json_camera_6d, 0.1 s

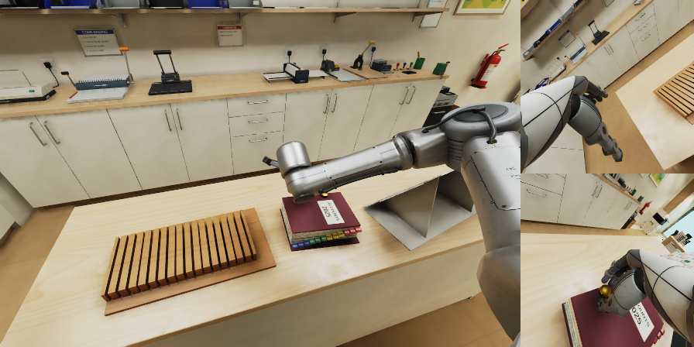R 139 72 733, 0 79 61, 65 -46 60, 32, tips 15 27 134, 25 74 135, 7 77 135, -11 44 71. L -566 57 268, 0 79 61, 21 60 -77, 104, tips 9 10 133, 25 -112 135, 6 -113 135, -11 -113 131. Base. Head -12 38. Camera 589, 0 -79 -62
{"right": {"position": [0.139, 0.072, 0.733], "rotation": [-0.757, -0.403, 0.515, 0.653, -0.462, 0.600], "gripper": 0.032, "thumb": [0.015, 0.027, 0.134], "index": [0.025, 0.074, 0.135], "middle": [0.007, 0.077, 0.135], "ring": [-0.011, 0.044, 0.071]}, "left": {"position": [-0.566, 0.057, 0.268], "rotation": [0.977, -0.133, 0.168, 0.215, 0.600, -0.771], "gripper": 0.104, "thumb": [0.009, 0.010, 0.133], "index": [0.025, -0.112, 0.135], "middle": [0.006, -0.113, 0.135], "ring": [-0.011, -0.113, 0.131]}, "base": [0.000, 0.000, 0.000], "head": [-0.211, 0.662]}

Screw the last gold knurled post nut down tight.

{"right": {"position": [0.139, 0.074, 0.734], "rotation": [-0.757, -0.403, 0.515, 0.654, -0.462, 0.599], "gripper": 0.003, "thumb": [0.017, 0.050, 0.127], "index": [0.024, 0.063, 0.132], "middle": [0.007, 0.066, 0.132], "ring": [-0.011, 0.044, 0.068]}, "left": {"position": [-0.566, 0.057, 0.268], "rotation": [0.977, -0.132, 0.169, 0.214, 0.600, -0.771], "gripper": 0.104, "thumb": [0.009, 0.010, 0.133], "index": [0.025, -0.112, 0.135], "middle": [0.007, -0.113, 0.135], "ring": [-0.011, -0.113, 0.131]}, "base": [0.000, 0.000, 0.000], "head": [-0.212, 0.662]}
